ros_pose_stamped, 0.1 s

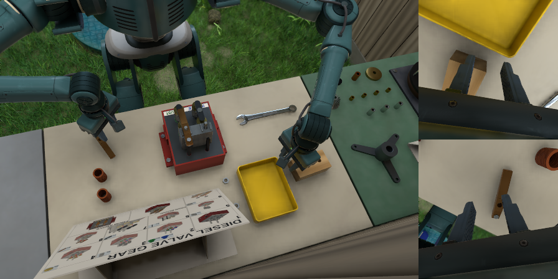R 305 -188 94, 0 0 -100, 73 -69 0, 40. L 519 301 61, 0 -1 -100, -97 -24 0, 39. Base. Camera 754 -57 881, -40 17 -90, 28 96 5
right_pose: {position: {x: 0.3055, y: -0.1876, z: 0.0942}, orientation: {x: 0.918, y: 0.396, z: -0.002, w: 0.002}}
right_gripper: {position: 0.0397}
left_pose: {position: {x: 0.5195, y: 0.3008, z: 0.0608}, orientation: {x: 0.789, y: -0.614, z: 0.003, w: 0.001}}
left_gripper: {position: 0.0394}
base: {forward: 0.0000, left: 0.0000, turn_left: 0.000}

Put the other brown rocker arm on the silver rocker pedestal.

right_pose: {position: {x: 0.2935, y: -0.2156, z: 0.0722}, orientation: {x: 0.969, y: 0.248, z: -0.002, w: 0.001}}
left_pose: {position: {x: 0.5195, y: 0.3008, z: 0.0609}, orientation: {x: 0.789, y: -0.614, z: 0.003, w: 0.001}}
base: {forward: 0.0000, left: 0.0001, turn_left: 0.000}
